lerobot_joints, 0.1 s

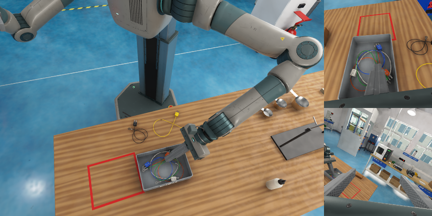R joints 54 27 -8 115 -93 75 -26, 627 -105 473, 40 91 -13, 89 -34 32, 128. L joints 95 92 -125 116 -89 23 -21, 506 455 35, 53 -40 -74, -60 -80 0, 0. Torso joints 739. Camera 734 506 780, -48 -23 -85, -52 85 6
{"right_j1.pos": 54.1, "right_j2.pos": 27.0, "right_j3.pos": -7.7, "right_j4.pos": 114.7, "right_j5.pos": -93.2, "right_j6.pos": 74.9, "right_j7.pos": -26.5, "right_grip.pos": 100, "left_j1.pos": 95.4, "left_j2.pos": 91.6, "left_j3.pos": -125.3, "left_j4.pos": 116.0, "left_j5.pos": -88.5, "left_j6.pos": 22.6, "left_j7.pos": -21.4, "left_grip.pos": 0, "t1.pos": 739.0}

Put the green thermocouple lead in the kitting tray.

{"right_j1.pos": 54.1, "right_j2.pos": 27.0, "right_j3.pos": -7.7, "right_j4.pos": 114.7, "right_j5.pos": -93.2, "right_j6.pos": 74.9, "right_j7.pos": -26.5, "right_grip.pos": 100, "left_j1.pos": 95.4, "left_j2.pos": 91.6, "left_j3.pos": -125.3, "left_j4.pos": 116.0, "left_j5.pos": -88.5, "left_j6.pos": 22.6, "left_j7.pos": -21.5, "left_grip.pos": 0, "t1.pos": 739.0}
